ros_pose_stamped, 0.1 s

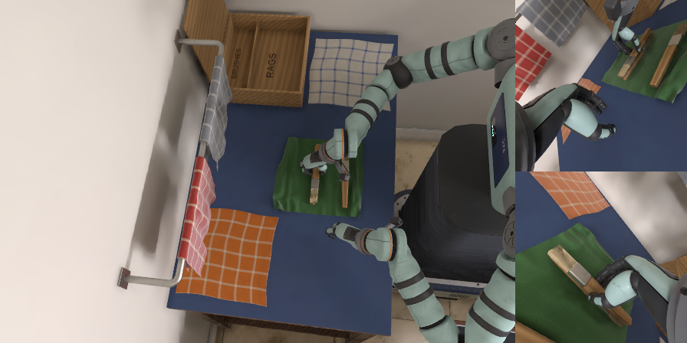R 520 -6 33, -13 0 -99, 99 -1 -13, 16, tips 13 24 104, 18 54 105, 4 54 105. L 432 197 82, 8 -4 -100, -94 34 -9, 30, tips 13 -18 104, 18 -61 105, 3 -61 105. Base. Camera 506 538 1364, 13 -37 -92, -99 -12 -9
right_pose: {position: {x: 0.5196, y: -0.0064, z: 0.0334}, orientation: {x: -0.707, y: -0.704, z: 0.048, w: 0.047}}
right_gripper: {position: 0.0164}
right_thumb: {thumb_x: 0.0128, thumb_y: 0.0245, thumb_z: 0.1043}
right_index: {index_x: 0.0182, index_y: 0.0535, index_z: 0.1051}
right_middle: {middle_x: 0.0035, middle_y: 0.0535, middle_z: 0.1053}
left_pose: {position: {x: 0.4318, y: 0.1970, z: 0.0817}, orientation: {x: -0.573, y: 0.818, z: -0.038, w: 0.021}}
left_gripper: {position: 0.0300}
left_thumb: {thumb_x: 0.0128, thumb_y: -0.0182, thumb_z: 0.1041}
left_index: {index_x: 0.0178, index_y: -0.0608, index_z: 0.1051}
left_middle: {middle_x: 0.0032, middle_y: -0.0609, middle_z: 0.1050}
base: {forward: 0.0000, left: 0.0000, turn_left: 0.000}

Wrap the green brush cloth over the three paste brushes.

right_pose: {position: {x: 0.5210, y: -0.0064, z: 0.0292}, orientation: {x: -0.707, y: -0.703, z: 0.051, w: 0.049}}
right_gripper: {position: 0.0017}
right_thumb: {thumb_x: 0.0135, thumb_y: 0.0341, thumb_z: 0.1016}
right_index: {index_x: 0.0178, index_y: 0.0471, index_z: 0.1033}
right_middle: {middle_x: 0.0037, middle_y: 0.0503, middle_z: 0.1039}
left_pose: {position: {x: 0.4318, y: 0.1971, z: 0.0815}, orientation: {x: -0.573, y: 0.818, z: -0.038, w: 0.021}}
left_gripper: {position: 0.0302}
left_thumb: {thumb_x: 0.0129, thumb_y: -0.0180, thumb_z: 0.1041}
left_index: {index_x: 0.0177, index_y: -0.0609, index_z: 0.1050}
left_middle: {middle_x: 0.0033, middle_y: -0.0609, middle_z: 0.1049}
